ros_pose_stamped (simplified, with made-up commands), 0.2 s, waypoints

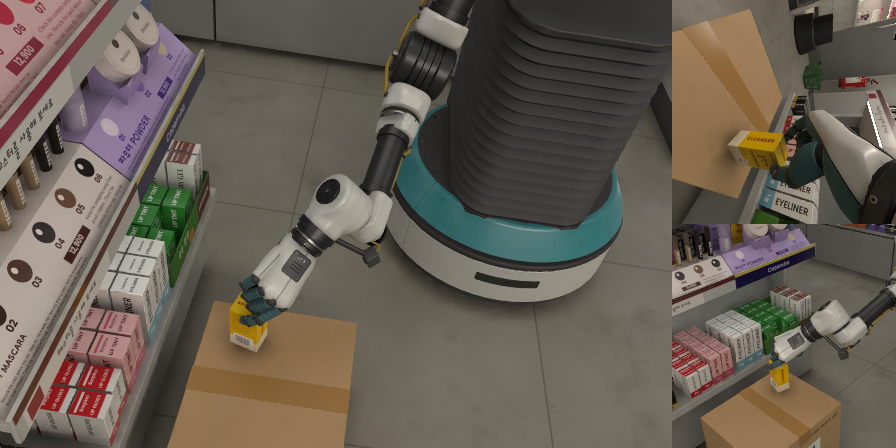R 607 -499 320, -4 -63 -78, 100 -7 0, 22, tips 15 22 125, 16 72 125, 6 45 62, -10 42 56, -22 42 51. Camera 1239 -376 1146, -72 -1 -70, -11 99 10
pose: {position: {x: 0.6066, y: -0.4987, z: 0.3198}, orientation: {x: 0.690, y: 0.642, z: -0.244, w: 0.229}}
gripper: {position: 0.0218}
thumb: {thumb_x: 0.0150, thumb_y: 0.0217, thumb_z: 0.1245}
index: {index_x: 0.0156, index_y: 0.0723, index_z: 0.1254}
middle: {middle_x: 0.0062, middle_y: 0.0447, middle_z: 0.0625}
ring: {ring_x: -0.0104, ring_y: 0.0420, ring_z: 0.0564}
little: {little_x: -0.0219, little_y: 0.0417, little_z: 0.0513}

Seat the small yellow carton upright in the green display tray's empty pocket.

pose: {position: {x: 0.6005, y: -0.4917, z: 0.3167}, orientation: {x: 0.723, y: 0.605, z: -0.256, w: 0.214}}
gripper: {position: 0.0067}
thumb: {thumb_x: 0.0160, thumb_y: 0.0341, thumb_z: 0.1223}
index: {index_x: 0.0168, index_y: 0.0603, index_z: 0.1232}
middle: {middle_x: 0.0062, middle_y: 0.0447, middle_z: 0.0624}
ring: {ring_x: -0.0106, ring_y: 0.0422, ring_z: 0.0561}
little: {little_x: -0.0214, little_y: 0.0413, little_z: 0.0516}
